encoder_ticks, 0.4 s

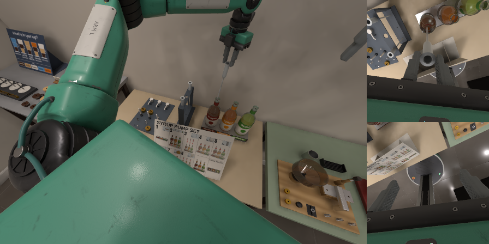R joints 136 33 -102 100 -50 98 -115, 486 -126 710, 0 0 -100, 0 -100 0, 110. L joints 112 32 -107 80 109 -88 29, 678 196 515, 0 0 -100, -27 -96 0, 27. Torso joints 770. Base. Head 35 54. Camera 116 42 831, 47 33 -82, 57 -82 0
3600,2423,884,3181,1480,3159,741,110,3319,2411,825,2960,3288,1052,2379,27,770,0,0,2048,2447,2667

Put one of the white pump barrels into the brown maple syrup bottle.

3600,2423,884,3182,1479,3158,742,110,3241,2420,792,2991,3231,1146,2397,1,771,0,0,2048,2447,2667
